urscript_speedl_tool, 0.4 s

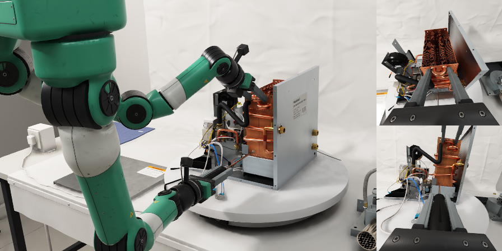R 68 512 1165, 61 0 79, 79 -2 -61, 27. L 179 331 1273, 50 58 64, 79 0 -61, 42. Base. Camera 689, -2 30 95, 100 6 0

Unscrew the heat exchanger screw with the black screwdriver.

speedl(in_tool([0.002, -0.003, 0.001, -0.01, 0.01, 2.09]), a=5) # right
rq_move(254) # right
speedl(in_tool([0.000, 0.000, 0.000, 0.00, 0.00, 0.00]), a=5) # left
rq_move(151) # left
set_base([0.000, 0.000, 0.000])
